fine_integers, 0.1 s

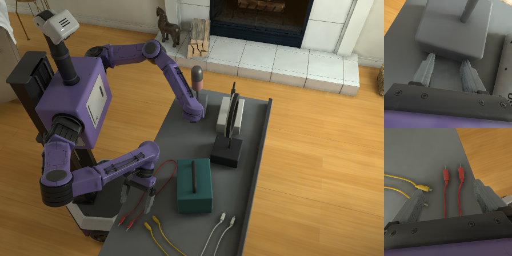R 354 -402 65, -24 -63 -74, -94 35 0, 94. L 541 104 36, -2 63 -77, 100 4 1, 50. Base. Camera 640 -939 1140, -7 65 -75, 100 8 -2
35446,-40176,6468,14125,-20447,5415,9400,54092,10449,3629,-17795,-18658,-6450,4973,0,0,0

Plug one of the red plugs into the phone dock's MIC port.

35414,-39916,6584,14113,-20439,5446,9400,53784,12512,3755,-17525,-18775,-6338,4996,-1,0,0
